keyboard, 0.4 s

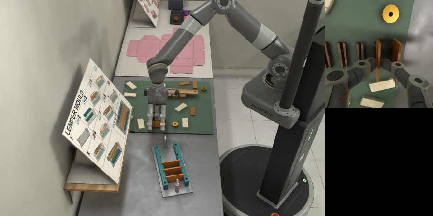R -43 1206 1256, -1 100 -9, -7 -9 -99, 3, tips 0 -15 176, 30 123 159, 0 12 179, -30 125 157. Base. Camera 1269, -1 68 74, 100 2 0

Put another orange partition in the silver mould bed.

> r9 x3 thumb 0 3 -1 index 0 -4 4 middle 0 -7 -3 ring 0 -4 3
